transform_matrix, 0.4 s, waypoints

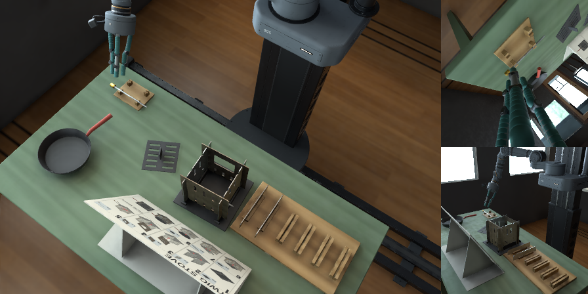R 399 -458 838, 55 21 -81, -13 98 17, 25. Base. Camera 970 341 1960, -42 -26 -87, -57 82 3
matrix: -0.827 -0.127 0.548 0.399 -0.009 0.977 0.212 -0.458 -0.563 0.170 -0.809 0.838; gripper: 0.025
base: 0.000 0.000 0.000

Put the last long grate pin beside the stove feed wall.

matrix: -0.823 -0.119 0.556 0.397 -0.005 0.979 0.203 -0.482 -0.569 0.164 -0.806 0.824
